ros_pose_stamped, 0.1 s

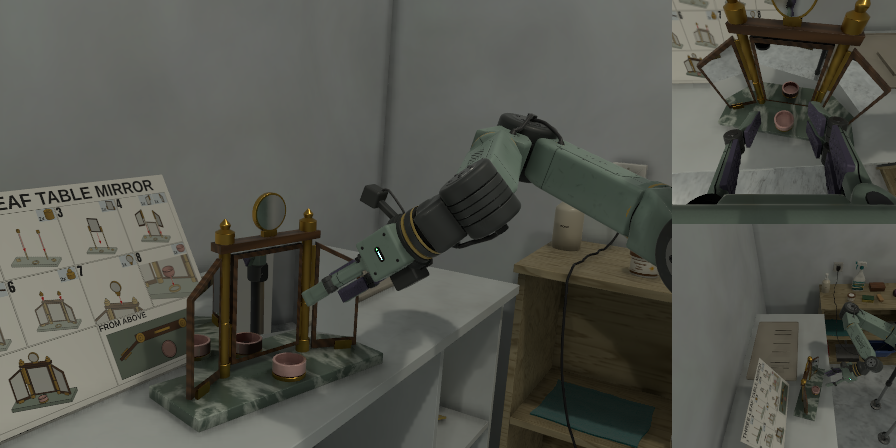R 658 178 161, 80 -3 -60, -4 -100 0, 59. Base. Camera 198 896 428, 53 -83 -21, -84 -55 5
pose: {position: {x: 0.6580, y: 0.1779, z: 0.1612}, orientation: {x: 0.895, y: -0.019, z: 0.445, w: 0.007}}
gripper: {position: 0.0594}
base: {forward: 0.0000, left: 0.0000, turn_left: 0.000}

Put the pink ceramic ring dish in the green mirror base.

finished: true
